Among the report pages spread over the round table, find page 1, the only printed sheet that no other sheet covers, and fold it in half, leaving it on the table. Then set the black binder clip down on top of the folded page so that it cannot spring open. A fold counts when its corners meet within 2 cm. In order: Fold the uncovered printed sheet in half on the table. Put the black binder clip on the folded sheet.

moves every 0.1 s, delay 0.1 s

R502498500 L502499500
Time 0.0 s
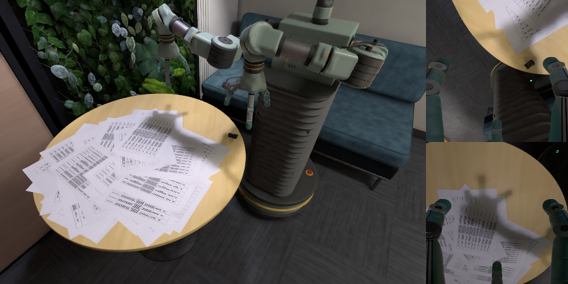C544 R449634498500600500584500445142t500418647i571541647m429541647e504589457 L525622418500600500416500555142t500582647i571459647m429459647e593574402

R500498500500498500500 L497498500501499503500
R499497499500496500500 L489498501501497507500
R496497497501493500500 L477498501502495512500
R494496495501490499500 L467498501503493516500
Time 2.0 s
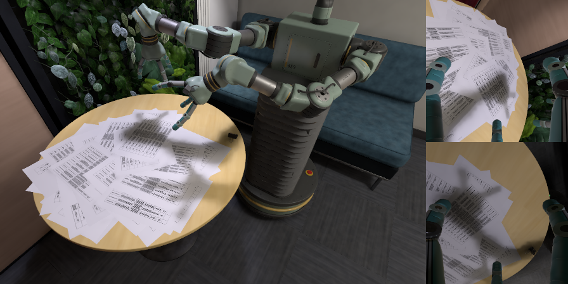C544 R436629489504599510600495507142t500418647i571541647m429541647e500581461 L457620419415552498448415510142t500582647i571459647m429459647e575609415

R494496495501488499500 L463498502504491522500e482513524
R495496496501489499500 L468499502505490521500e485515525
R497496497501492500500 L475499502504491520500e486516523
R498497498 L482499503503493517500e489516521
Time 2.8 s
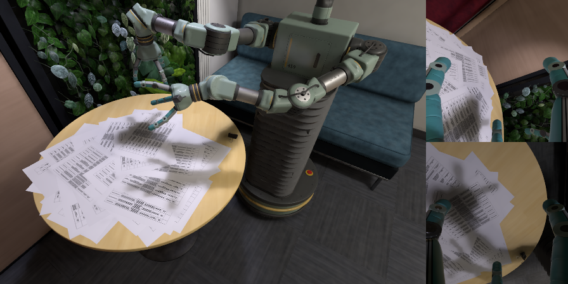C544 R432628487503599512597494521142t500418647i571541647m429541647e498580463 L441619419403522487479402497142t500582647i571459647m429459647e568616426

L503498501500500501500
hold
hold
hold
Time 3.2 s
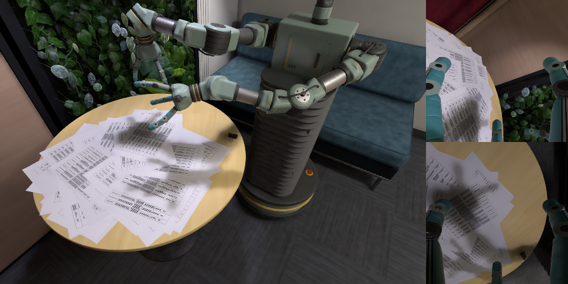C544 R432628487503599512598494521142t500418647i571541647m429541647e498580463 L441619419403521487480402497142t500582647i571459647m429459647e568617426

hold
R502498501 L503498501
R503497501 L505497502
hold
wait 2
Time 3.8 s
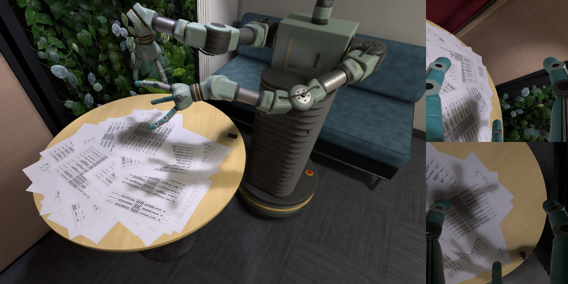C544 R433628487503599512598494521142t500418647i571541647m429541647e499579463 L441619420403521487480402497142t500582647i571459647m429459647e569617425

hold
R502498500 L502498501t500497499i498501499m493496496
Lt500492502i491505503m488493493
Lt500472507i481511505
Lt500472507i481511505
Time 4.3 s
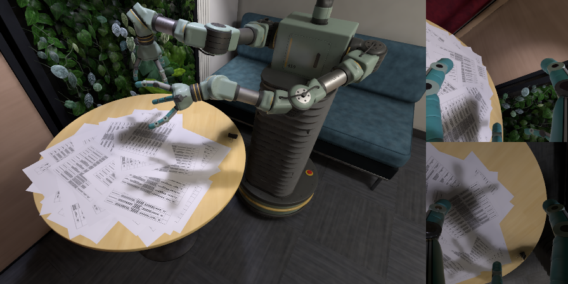C544 R433628487503599512598494521142t500418647i571541647m429541647e499579463 L441619420403521487480402497142t500577647i566462648m421455642e569617425

Lt500472504i481511503
Lt500472500i481511501
Lt500472499i481511500
Lt500472496i481511499
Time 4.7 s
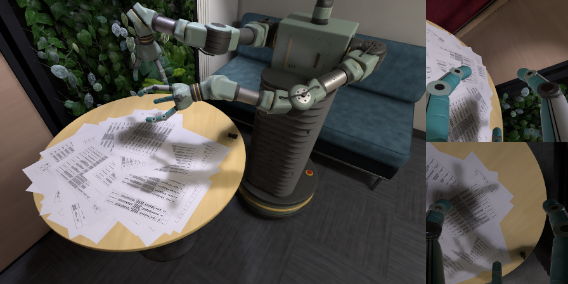C544 R433628487503599512598494521142t500418647i571541647m429541647e499579462 L441619420403521487480402497107t500539653i543475652m417452640e568617425

Lt500479495i483510498
Lt500486495i484509497
Li485509497
Lt500497498i486508497
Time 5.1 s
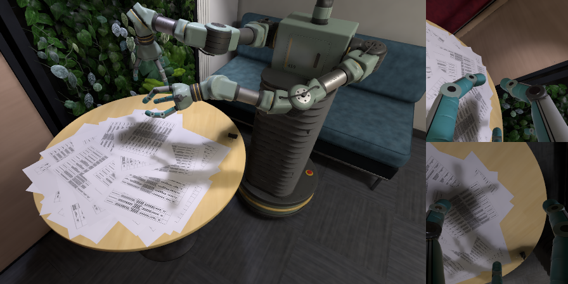C544 R433628487503599512598494521142t500418647i571541647m429541647e499579462 L441619420403521487480402497072t500513648i520488649m417452640e568617425

hold
hold
Rt500495498i496498501m496503498 Li497502499
Ri486492505
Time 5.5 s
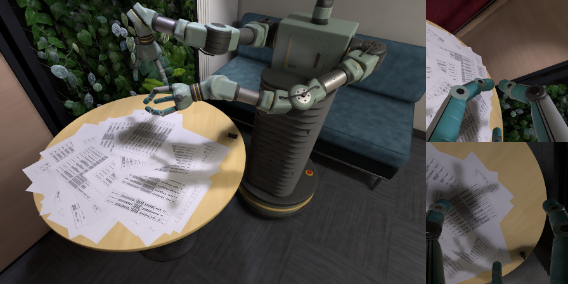C544 R433628487503599512598494521142t500417646i570540647m429541646e499579462 L441619420403521487480402497064t500512647i511494647m417452640e568617425

Ri486492504m496502498
Ri487493503
Ri492495501
Ri493496500
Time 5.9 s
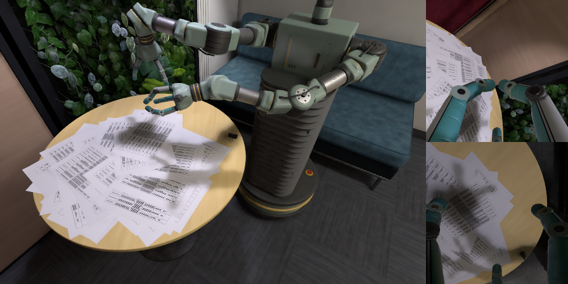C544 R433628487503599512598494521142t500413645i555532651m425543645e499579462 L441619420403521487480402497063t500512647i510494647m417452640e568617425

Ri493496500
Ri494496499
Ri494497499
Ri495497499
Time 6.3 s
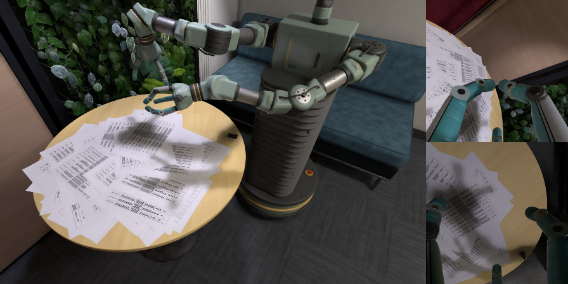C544 R433628487503599512598494521136t500413645i547527650m425543645e499579462 L441619420403521487480402497063t500512647i510494647m417452640e568617425

Ri494497498
Ri495497498
Ri495497498
Ri495497498
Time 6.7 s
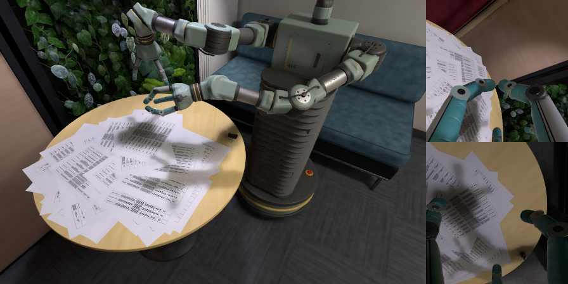C544 R433628487503599512598494521131t500413645i541524648m425543645e499579462 L441619420403521487480402497063t500512647i510494647m417452640e568617425

R502499501 L503500501
R502503501e497508502 L503503501e498504502
R502509501e497514502 L503509501e498510502
R501516500e497521502 L502516501e498516502
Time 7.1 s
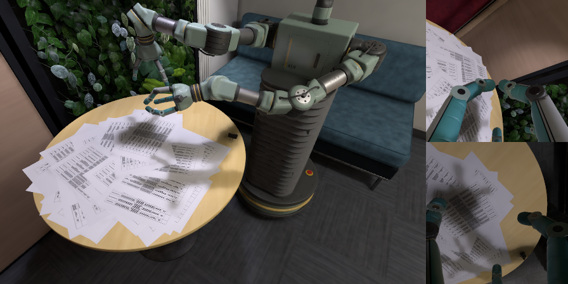C544 R433629487503599512597494521128t500413645i537522647m425543645e499581462 L441620420403521487480402497063t500512647i510494647m417452640e569619425

R501522500e497526502 L502522501e498522503
R501528500e497530501 L502528501e498527503
R502531501e497534500 L502531501e499530503
R502531501e497534500 L503531501e499530503
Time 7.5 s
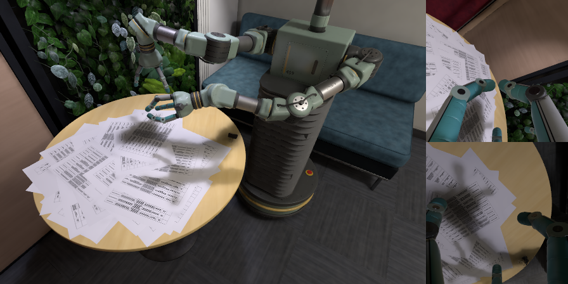C544 R433637487504599512598494521128t500413645i537522647m425543645e499587462 L441628420403521487479402497063t500512647i510494647m417452640e568625426

R502525500e497529501 L503525501e498525503
R502521500e498525501 L503521501e498522502
R502520500e498524502 L502520501e498521502
R502524501e497528502 L502525501e498525502
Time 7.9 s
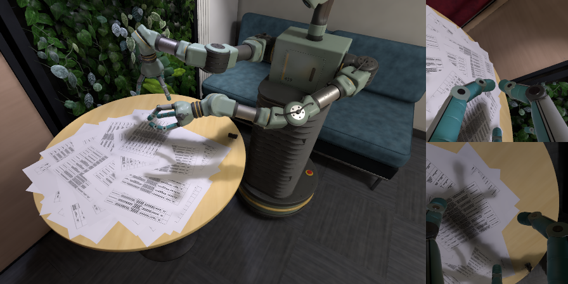C544 R433648487503599512598494521128t500413645i537522647m425543645e499598462 L441638420403521487480402497063t500512647i510494647m417452640e569636426

R501526500e497530502 L502526501e498527502
R501527500e497531502 L502527501e498528502
R501528500e497532501 L502528501e499528502
R502526501e497530501 L503525501e499526502
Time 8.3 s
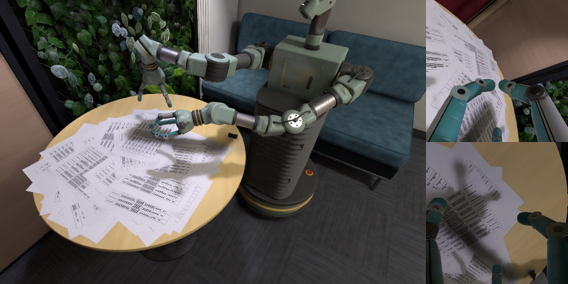C544 R433657487504599512598494521128t500413645i537522647m425543645e499608462 L441648420403521487480402497063t500512647i510494647m417452640e569646426

R502523501e497528501 L503523501e499524502
R502521501e497525502 L502521500e498522502
R501524500e498528502 L502524501e498524502
R501526500e497530502 L502526501e498526502
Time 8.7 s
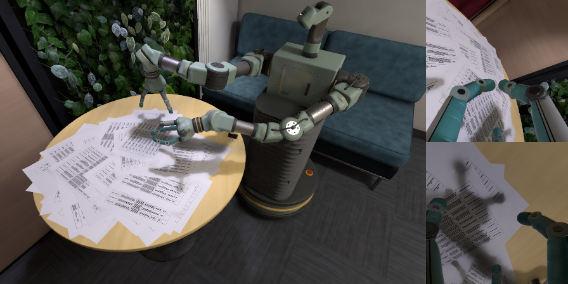C544 R433665487504599512598494521128t500413645i537522647m425543645e499615462 L441655420403521487480402497063t500512647i510494647m417452640e569652426

R501526500e497530502 L502526501e499527502
R501525501e498529502 L502525500e499527502
R502522501e498527502 L502522501e498525501
R502517501e498523502 L502517501e498521501
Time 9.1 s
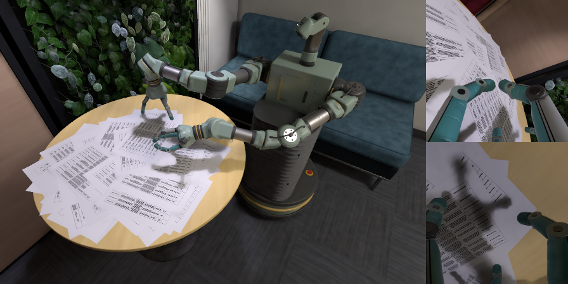C544 R433675487503599512598494521128t500413645i537522647m425543645e498626462 L441666419403521487480402497063t500512647i510494647m417452640e568664426

R502511500 L502511501
hold
hold
hold
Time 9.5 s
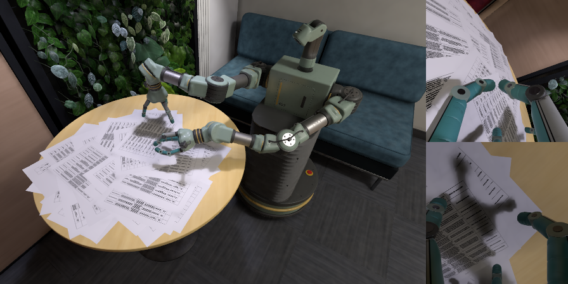C544 R433678487503599512598494521128t500413645i537522647m425543645e499629463 L441669420403521487480402497063t500512647i510494647m417452640e568667426

hold
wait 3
R500504501
R499511501
R499517501
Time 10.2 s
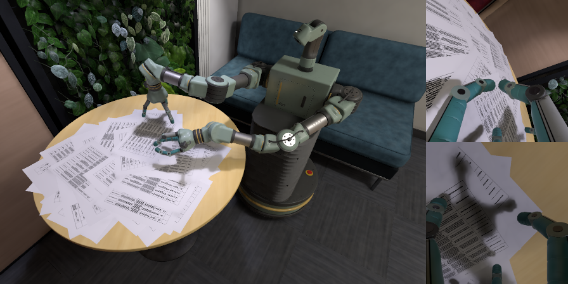C544 R433679487503599512597494521128t500413645i537522647m425543645e498631462 L441669420403521487480402497063t500512647i510494647m417452640e568667426

R499520501
R500516501
R500510501
R501505501
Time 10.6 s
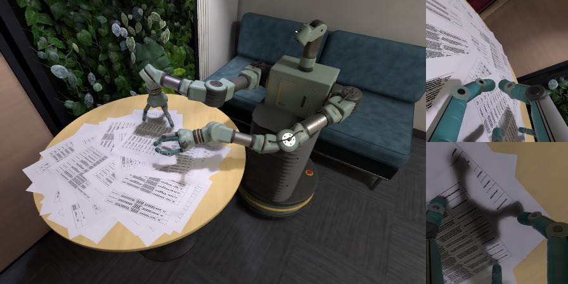C544 R432685487504599512597494521128t500413645i537522647m425543645e498634462 L441669420403521487479402497063t500512647i510494647m417452640e568667426

R501503501
hold
R501502501
hold
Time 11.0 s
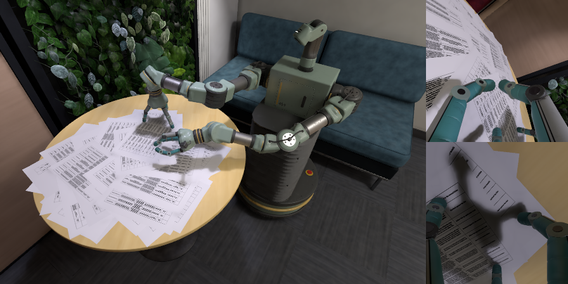C544 R432686488503599511598495521128t500413645i537522647m425543644e498635462 L441669420403521487480402497063t500512647i510494647m417452640e568667426

hold
hold
R501501500
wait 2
L500507499504499500500
L498516497508498501500
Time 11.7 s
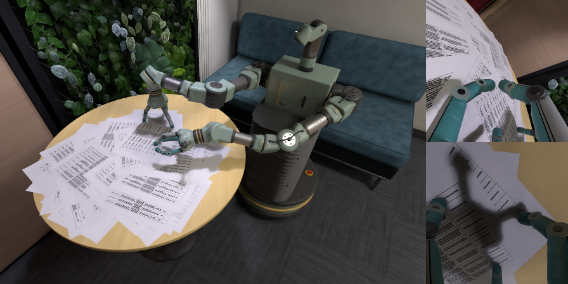C544 R432686488503599511598495522128t500413645i537522647m425543644e498635462 L441669420403521487480402496063t500512647i510494647m417452640e568668426

L497524495510497501500
L496525495510497502500
L498521497508498501500
L500515499
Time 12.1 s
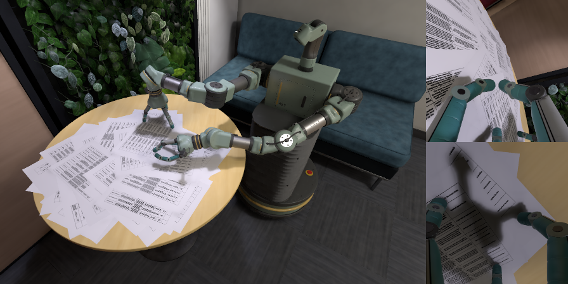C544 R432686488503599511598495521128t500413645i537522647m425544644e498635462 L440677418403521487481403486063t500512647i510494647m417452640e567671429

L501509500
hold
hold
hold
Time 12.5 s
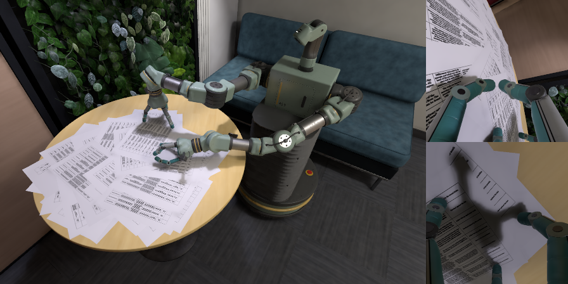C544 R432686488503599511598495521128t500413645i537522647m425543644e498636462 L439680418403521487481403483063t500512647i510494647m417454640e567672431

hold
Rt500509502m506497502
Rt500510502
Rm506496502
Rm507495502 L502499501
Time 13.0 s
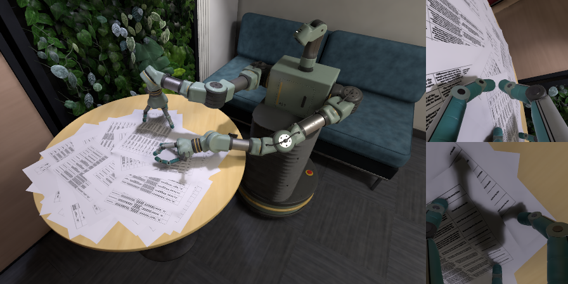C544 R432686487503599511598495521124t500417645i537522647m426543645e498636462 L439680418403521487481403482063t500512647i510494647m417454640e567672431

Rm507495502
hold
hold
hold
hold
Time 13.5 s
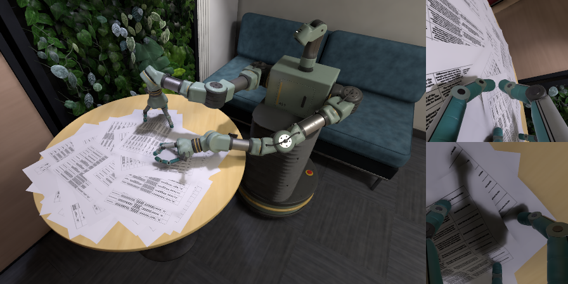C544 R432686487503599511598495521121t500419645i537522647m429541645e498636462 L440680418403521487481403482063t500512647i510494647m417454640e567673431

Ri489494501
Ri491494502
Ri490494501
Ri489493500
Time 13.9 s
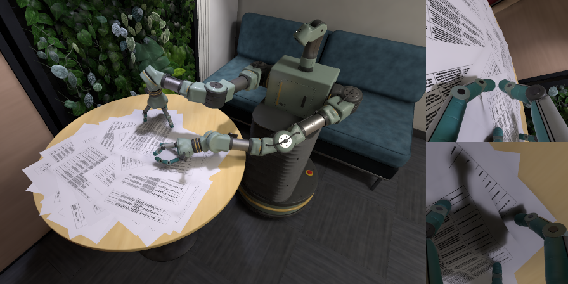C544 R432686487503599511598495521116t500419645i531518648m429541645e498635462 L440680418403521487481403482063t500512647i510494647m417454640e567673431

Ri488493499
Ri488493498
Ri487493497
Rt500503501i487493496
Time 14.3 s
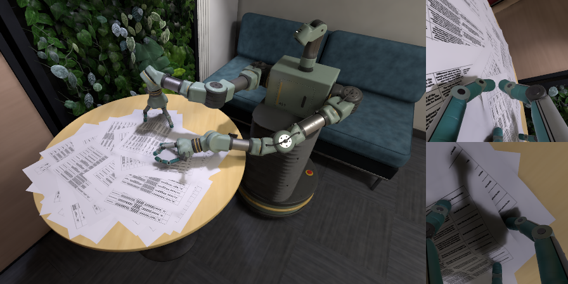C544 R432686487503599511598495521105t500419645i517510647m429541645e498635462 L440680418403521487481403482063t500512647i510494647m416454640e567673431

Ri487493496
Ri489494496
Rt500502501
hold
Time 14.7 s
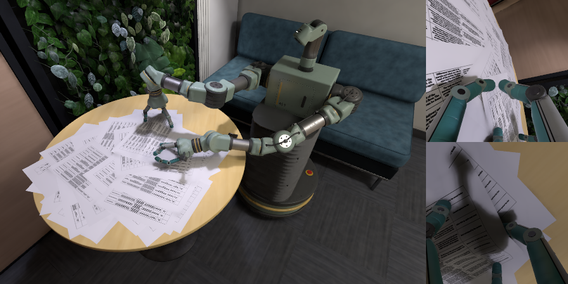C544 R432686487503599511598495521095t500419645i504503643m429540645e498635462 L440680418403521487481403482063t500512647i510494647m417454640e567673431

Rt500501501i497498498
hold
hold
R501500501 L501500500
R501498501500500499500 L501501500
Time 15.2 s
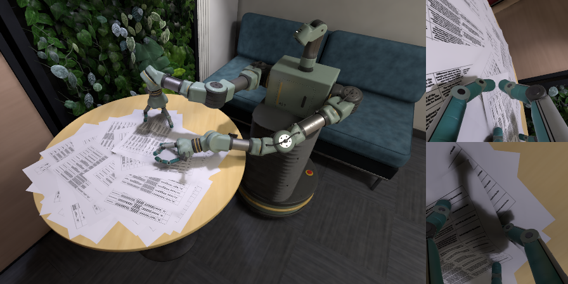C544 R432686487503599511598495522094t500419646i502501642m429540645e498635462 L440680418403521487481403482063t500512647i510494647m417454640e567673431

R501495501497500500500
R501492500493500501500
R501489499489500503500 L502500501
R501488498486500504500
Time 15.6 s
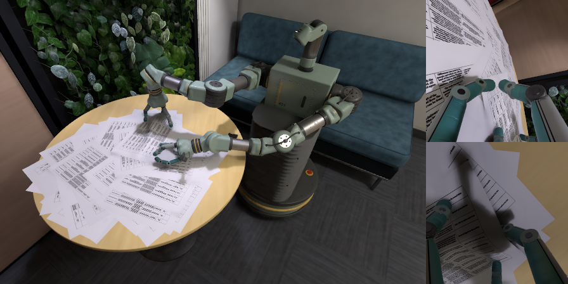C544 R432685487502600506598497522090t500420646i501501642m433538646e498633462 L439681418403521487481403482063t500512647i510494647m416455640e567673431

R500487497484499505500
R500488497482499505500
R499489496482500506500
R500490496482500505500
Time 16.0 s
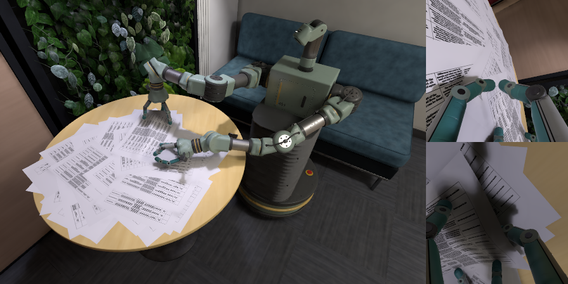C544 R432682486497599490597505522089t500420646i501501641m433538646e498628464 L439681418403521487481403482063t500512647i510494647m416456640e567673431

R499490495484500505500
R500491495487500504500
R500494496492500503500
hold
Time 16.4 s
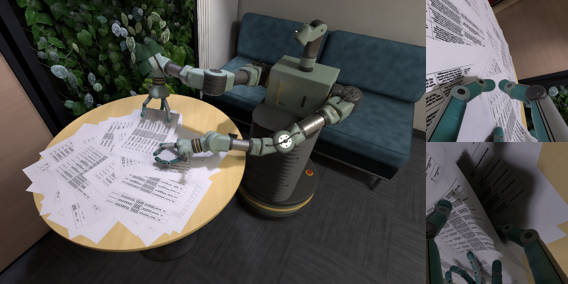C544 R431679483491595470597515520089t500420646i501500641m433538646e497622466 L439681418403521487481403482063t500512647i510494647m416456640e567673431

hold
hold
L502498501500500500500
hold
